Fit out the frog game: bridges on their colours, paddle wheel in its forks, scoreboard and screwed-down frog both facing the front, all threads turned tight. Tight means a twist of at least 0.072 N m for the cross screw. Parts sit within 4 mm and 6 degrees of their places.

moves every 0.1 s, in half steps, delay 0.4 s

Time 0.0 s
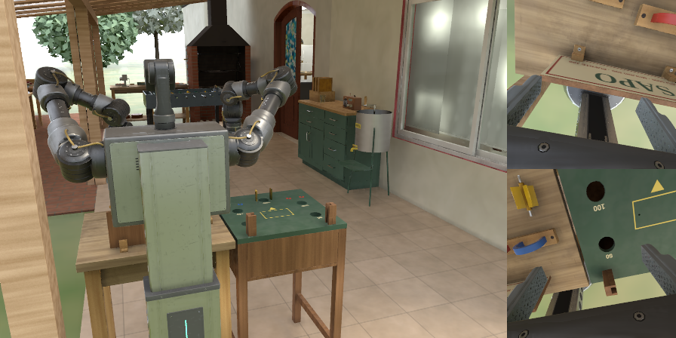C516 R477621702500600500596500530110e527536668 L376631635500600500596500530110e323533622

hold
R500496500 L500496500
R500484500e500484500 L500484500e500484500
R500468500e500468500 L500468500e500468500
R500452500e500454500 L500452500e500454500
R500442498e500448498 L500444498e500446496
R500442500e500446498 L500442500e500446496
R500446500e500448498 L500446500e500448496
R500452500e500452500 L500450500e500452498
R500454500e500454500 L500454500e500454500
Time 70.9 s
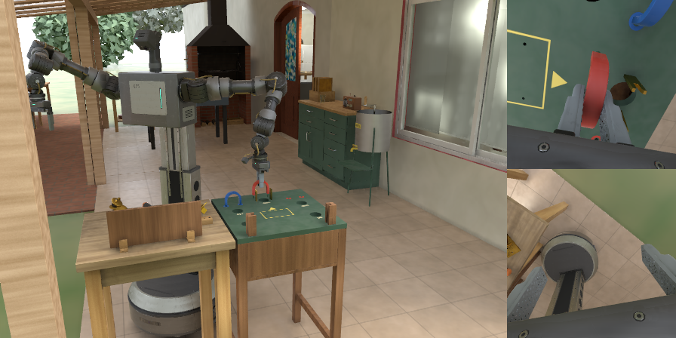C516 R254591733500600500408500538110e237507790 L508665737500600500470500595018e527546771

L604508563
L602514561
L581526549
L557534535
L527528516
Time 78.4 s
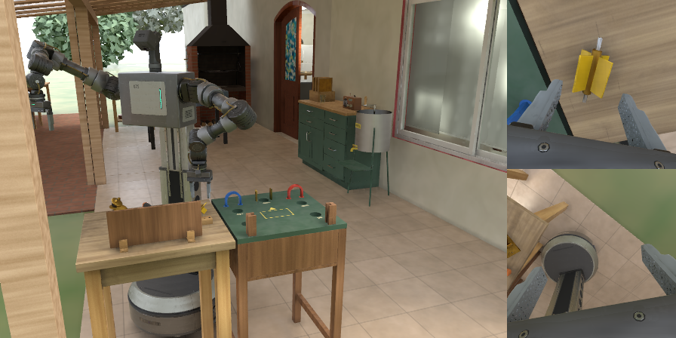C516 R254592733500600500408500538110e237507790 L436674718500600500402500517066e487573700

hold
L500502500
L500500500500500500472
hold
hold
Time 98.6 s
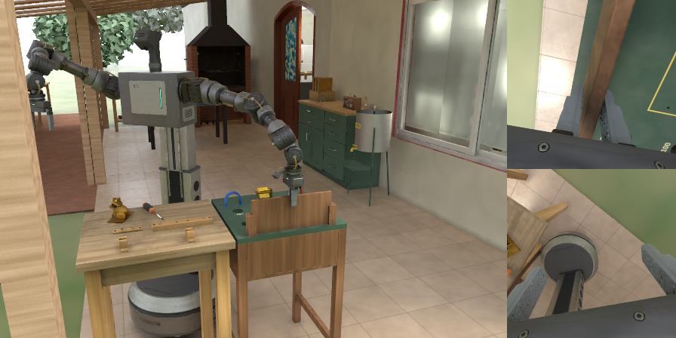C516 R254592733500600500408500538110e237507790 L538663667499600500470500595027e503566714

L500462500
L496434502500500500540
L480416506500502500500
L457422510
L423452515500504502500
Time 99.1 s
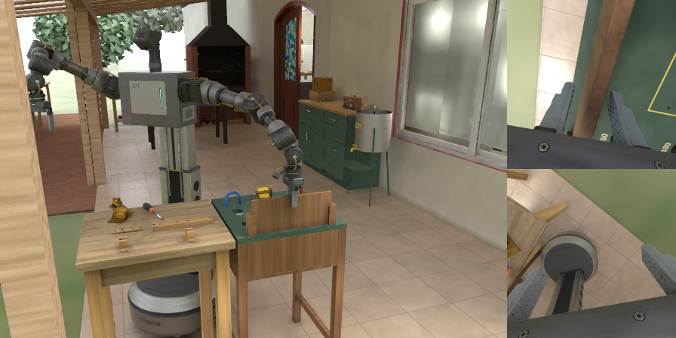C516 R254592733500600500408500538110e237507790 L538662667499600500470500595040e503566714

L397486521500506500500
L381506522500508500500
L378510523502508500500
L376510523502508502500
L376510525500508502500
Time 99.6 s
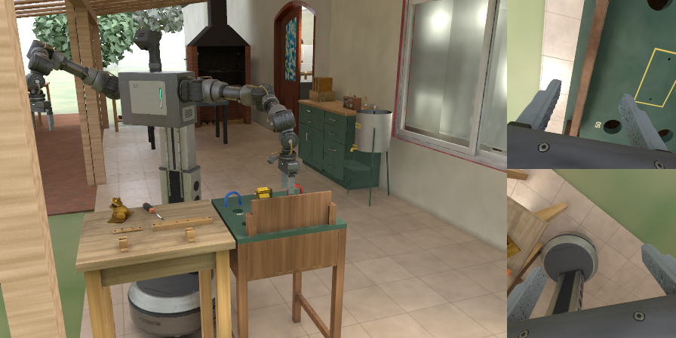C516 R254592733500600500408500538110e237507790 L531647669499600500471500596075e511556722

L378510525500508502500
L376512527500508502500
L376512525502508502500
L376510525502508502500e474496456
L378510523500506502500e467494449
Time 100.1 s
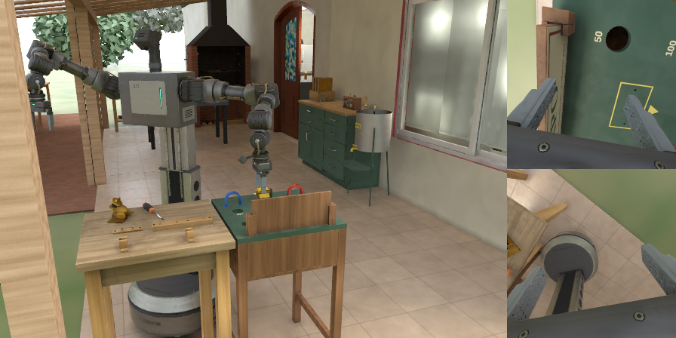C516 R254592733500600500408500538110e237507790 L503648674500600500478500598080e515556728

L378508525500506502500
L380510525500508500500
L378508525500508500500
L380510525500508500500
L380510525502508502500e423502428
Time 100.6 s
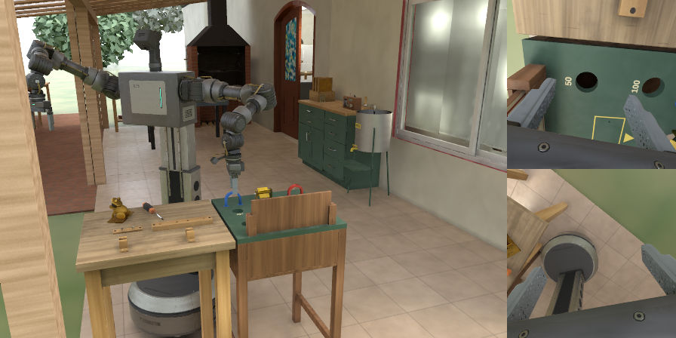C516 R254592733500600500408500538110e237507790 L474651679500600500484500599080e510555720

L378510523502508502500
L380508523500508502500
L380508525500508500500
L380508525500508500500
L380508525500508500500e383512444
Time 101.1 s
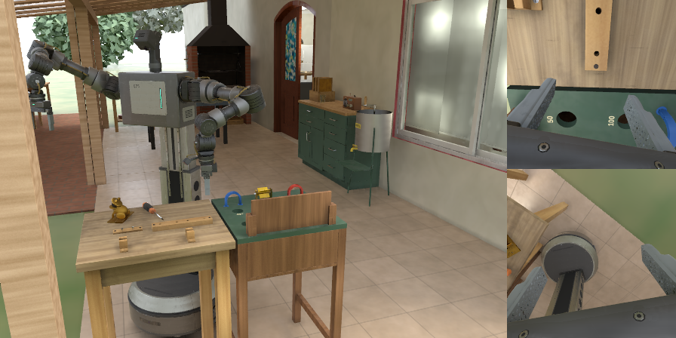C516 R254592733500600500408500538110e237507790 L445653685500600500490500600080e495556704

L380510525500508500500e377508450
L380508523500508500500
L380508523500508500500
L378508525500506500500
L380510525500506502500
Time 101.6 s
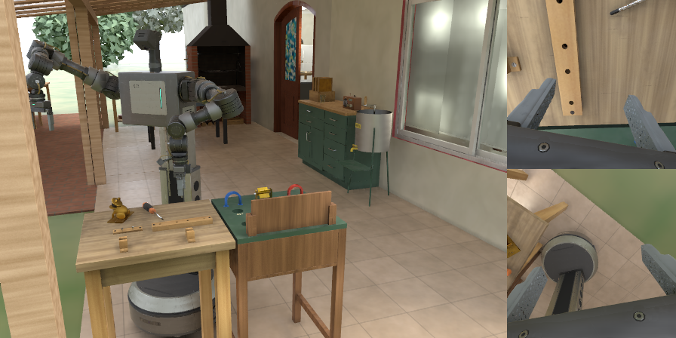C516 R254592733500600500408500538110e237507790 L416655690500600500497500600080e470559688

L380510525500508502500e377510495
L380508523500508500500
L380508523500508500500
L380508525500508500500
L382508524500508500500
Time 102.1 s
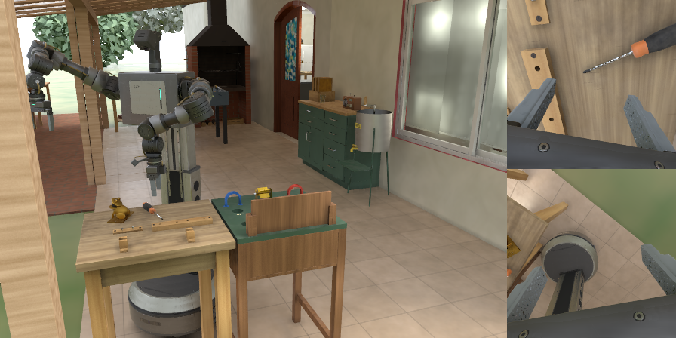C516 R254592733500600500408500538110e237507790 L387657695500600500502500600080e440563681

L385508522500508500500
L405506518
L429506514498504502500
L460504507
L486502503
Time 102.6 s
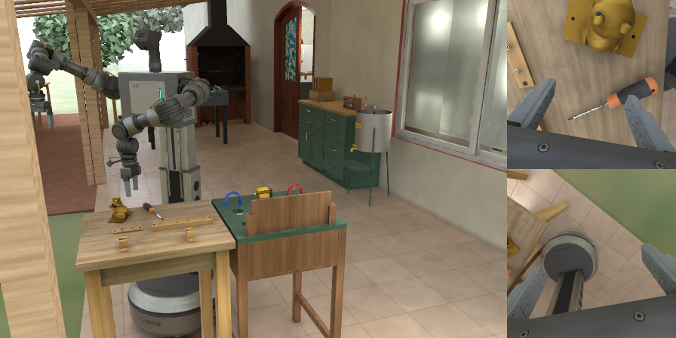C516 R254592733500600500408500538110e237507790 L358659701501600500509500600080e410565684

hold
hold
L502502500
L502520500e496506502
L502540500
